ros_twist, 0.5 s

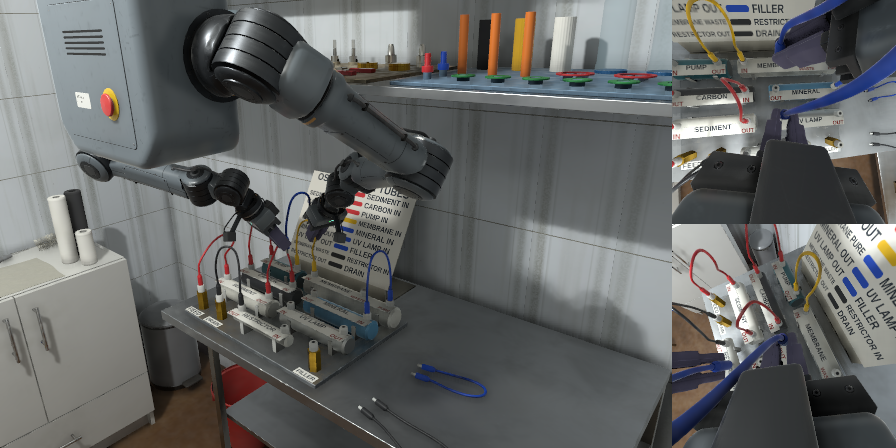R 464 94 1097, 17 64 -75, 97 -25 0, 12. L 365 107 1101, 56 -14 -82, -25 -97 0, 12. Base. Camera -455 -840 1615, 69 64 -35, 67 -74 -3

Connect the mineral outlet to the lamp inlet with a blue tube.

right_twist: {linear: {x: 0.000, y: 0.000, z: -0.187}, angular: {x: 0.00, y: 0.00, z: 0.00}}
right_gripper: {position: 0.000}
left_twist: {linear: {x: 0.000, y: -0.001, z: -0.188}, angular: {x: 0.00, y: 0.00, z: 0.00}}
left_gripper: {position: 0.000}
cmd_vel: {linear: {x: 0.000, y: 0.000}, angular: {z: 0.000}}
